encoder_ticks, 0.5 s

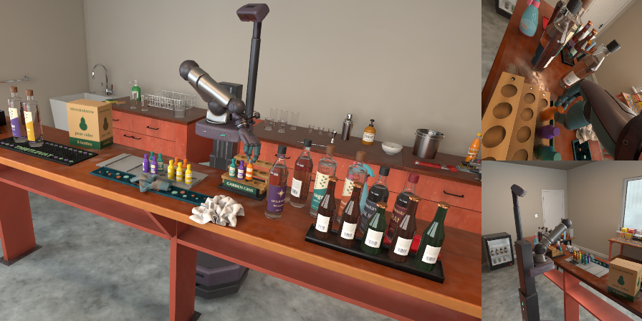R joints 6 54 66 89 -61 35 14, 508 385 158, 0 0 -100, 50 87 0, 9, tips 14 33 124, 24 57 126, 6 58 125, -10 42 57, -22 41 52. Torso joints 857. Base. Camera 1826 819 674, -88 -32 -35, -37 92 9
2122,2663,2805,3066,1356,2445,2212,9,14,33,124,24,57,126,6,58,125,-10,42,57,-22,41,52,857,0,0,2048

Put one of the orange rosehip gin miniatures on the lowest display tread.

2113,2670,2784,3073,1343,2423,2223,0,17,43,123,23,51,124,6,56,125,-10,42,57,-21,41,52,857,0,0,2048
